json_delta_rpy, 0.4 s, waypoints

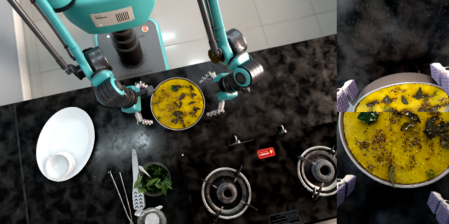R 531 74 923, 5 37 -93, 99 -14 0, 115. L 548 294 924, -1 -37 -93, 100 -3 0, 116. Camera 738 112 1863, -18 3 -98, 22 98 -1

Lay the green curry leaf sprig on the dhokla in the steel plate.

{"right": {"position": {"x": 39.4, "y": -43.9, "z": 42.1}, "rotation": {"roll": -0.8, "pitch": -10.8, "yaw": 0.7}, "grip": 0.83}, "left": {"position": {"x": -25.8, "y": 35.8, "z": 70.7}, "rotation": {"roll": -0.1, "pitch": 0.0, "yaw": 0.0}}}
